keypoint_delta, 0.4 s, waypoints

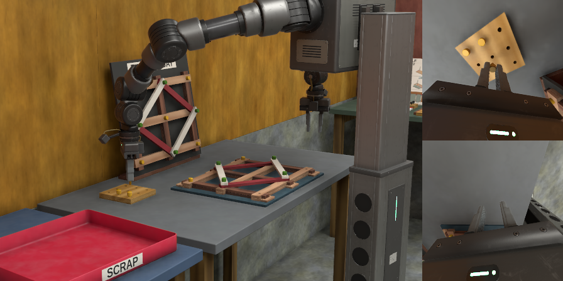R 401 500 2540, 0 100 0, 95 0 -32, 33. L -262 567 2082, 0 100 0, -24 0 97, 14. Base. Camera 1432, 0 21 98, 100 0 0

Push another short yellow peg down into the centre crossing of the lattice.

R501500500499500500499500500 L630474553504500487497500514 B500500500
